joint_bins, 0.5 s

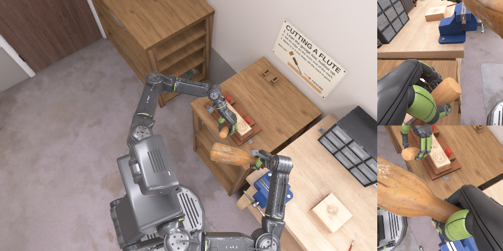R joints 83 25 -69 85 94 -89 15, 470 -40 1071, -45 -8 -89, 57 74 -35, 0, tips 14 45 120, 21 48 124, 4 44 121, -12 46 118, -27 55 108. L joints 67 62 -73 99 111 -56 -15, 452 196 979, -28 -29 -91, -67 74 -2, 32, tips 14 -22 124, 21 -69 125, 4 -68 125, -12 -65 122, -27 -66 109. Torso joints 464. Base. Camera 94 -264 2278, 14 39 -91, 93 -38 -2

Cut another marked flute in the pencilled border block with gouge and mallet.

128 130 129 131 129 127 128 0 128 128 129 128 128 128 128 128 128 128 128 128 128 128 128 128 128 128 127 128 128 127 45 128 128 128 128 128 128 128 128 128 128 128 128 128 128 128 128 128 128 128
